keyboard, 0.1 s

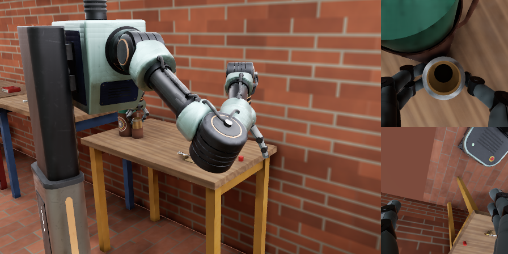R 145 368 984, 5 99 13, -93 0 36, 126, tips 0 -75 146, 12 74 147, -12 74 147. L -310 521 1900, -14 91 39, 94 0 34, 47, tips 0 32 145, 12 -32 146, -12 -32 146. Base. Camera 623, 0 28 96, 100 1 0

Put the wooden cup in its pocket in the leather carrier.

L> x15
